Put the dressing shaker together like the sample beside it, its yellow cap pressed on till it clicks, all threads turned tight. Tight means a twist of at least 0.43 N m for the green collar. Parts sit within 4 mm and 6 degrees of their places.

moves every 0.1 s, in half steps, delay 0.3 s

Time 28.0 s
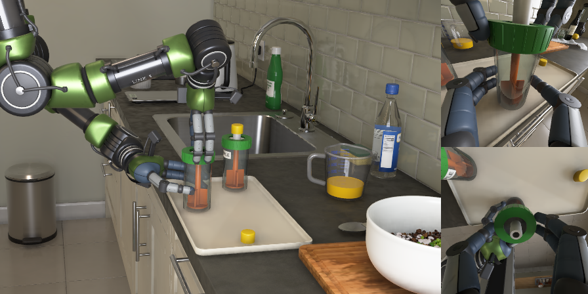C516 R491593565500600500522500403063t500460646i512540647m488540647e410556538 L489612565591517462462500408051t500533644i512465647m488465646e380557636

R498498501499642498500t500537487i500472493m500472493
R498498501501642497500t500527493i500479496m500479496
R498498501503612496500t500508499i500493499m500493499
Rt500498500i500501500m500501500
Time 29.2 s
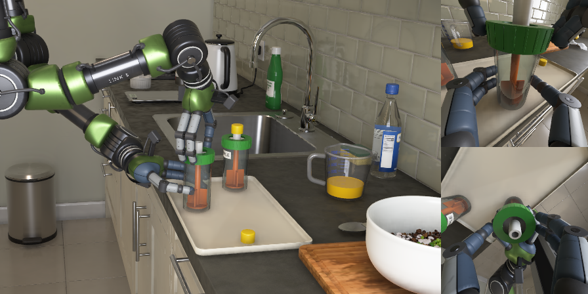C516 R490593565500600498467498406069t500457645i512542647m488543647e400558537 L489612565591517462462500408051t500533644i512465647m488465646e380557636

R498498501501498502500t500501500i500499500m500500499
R496498500500554500500t500514498i500490499m500489499
R498498501500600500500t500528492i500479496m500478496
R498498501499628498500t500538487i500471493m500470493
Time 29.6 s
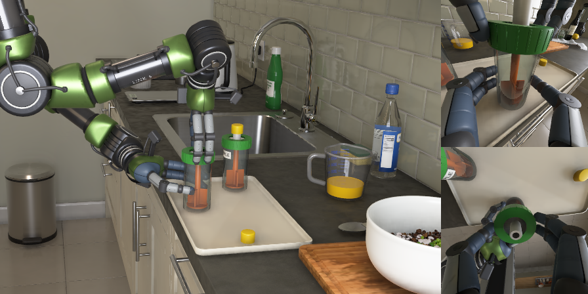C516 R491593565500600500522500402063t500460646i512539647m488540647e410556538 L489612565591517462462500408051t500533644i512465647m488465646e380557636

R498498501501642497500t500534489i500474494m500472494
R498498501501642497500t500524494i500481497m500480497
R498498501503612496500t500508499i500493499m500493499
Rt500499500i500501500m500501500
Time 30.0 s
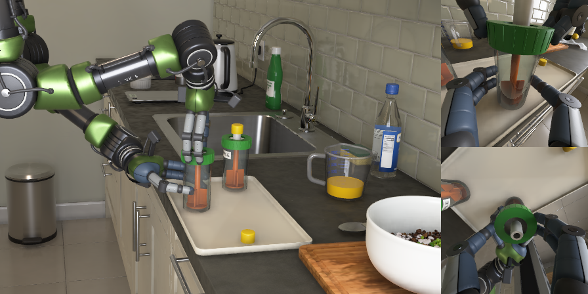C516 R491593565499600499471498404059t500463645i512538646m488539646e404557537 L489612565591517462461500408051t500533644i512465647m488465646e380557636

R498498501501504497500t500498500i500502500m500502500
R498498501499446498500t500497500i500503500m500503500
R498498501499400498500t500497500i500503500m500503500
R498498501500372500500
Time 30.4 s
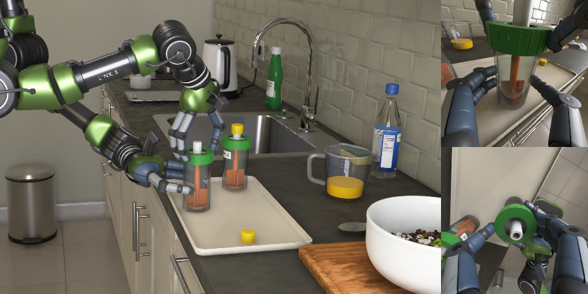C516 R491593565499600500424500434062t500461645i512539647m488541647e396558536 L489612565591517462462500408051t500533644i512465647m488465646e380557636

R498498501500358500500t500499500m500501500
R501496502503358501500t500505500i500496500m500496500
R499496503503390501500i500495500m500495500
R499496503503428501500t500501500i500495500m500495500
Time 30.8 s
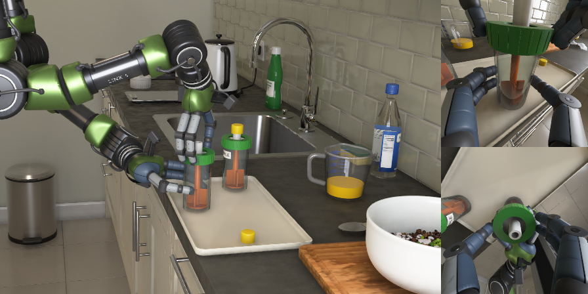C516 R490593565500600499467499406068t500457645i512542647m488543647e400558537 L489612565591517462462500408051t500533644i512465647m488465646e380557636

Ri500499500m500495500
R498498501500484500500t500507500i500495500
R498498501t500523496i500484498m500485498
Rt500535489i500473494m500475494
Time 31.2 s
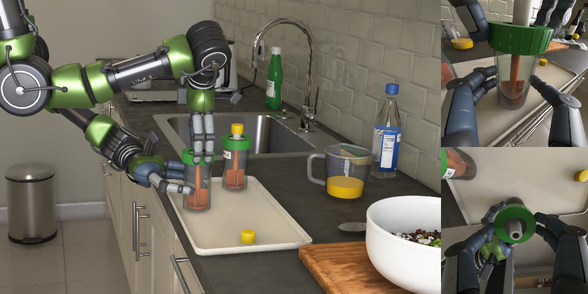C516 R491593565500600500524499403064t500459645i512540647m488540647e410556538 L489612565591517462462500408051t500533644i512465647m488465646e380557636

Rt500536488i500470493m500472493
Rt500533489
R498498501500506500500t500528492i500474494m500476495
R498498501500536500500t500526493i500476495m500478495
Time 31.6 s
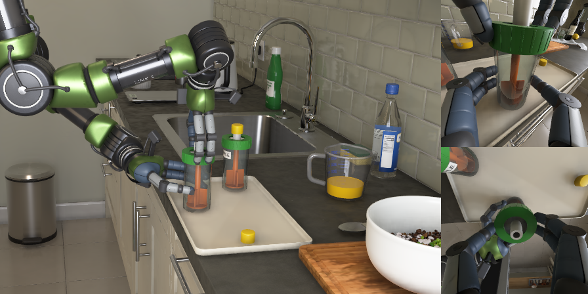C516 R491593565500600500528499404059t500463645i512539647m488538647e412556538 L489612565591517462462500408051t500533644i512465647m488465646e380557636

R498498501500574500500t500524494i500477496m500479496
R499498498500610500500m500480496
R497498499502632499500t500523495i500478496
R498498501502644499500
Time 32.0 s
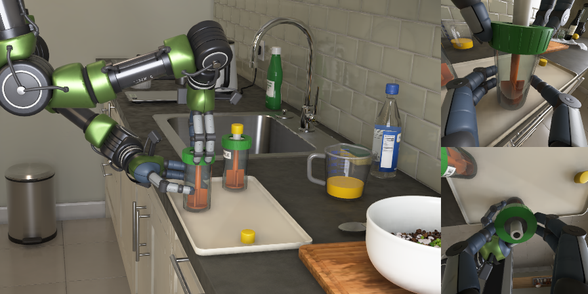C516 R491593565500600499519499402059t500463645i512539647m488538647e411556538 L489612565591517462462500408051t500533644i512465647m488465646e380557636

R500498500501642497500t500518497i500484498m500485498
R501498502501610497500t500506499i500494499m500495499
Rt500499500i500501500m500501500
R500498500501500497500t500498500i500502500m500502500
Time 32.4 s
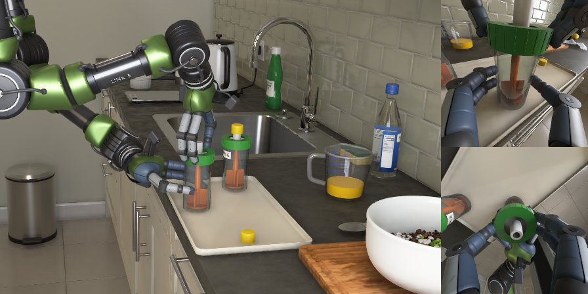C516 R491593565498600499450499413059t500462645i512539647m488538647e401558537 L489612565591517462461500408051t500533644i512465647m488465646e380557636

R498498501501442497500t500497500i500503500m500503500
R498498501499396498500i500503500m500503500
R498498501500370500500t500498500i500502500
R498498501502356499500m500501500
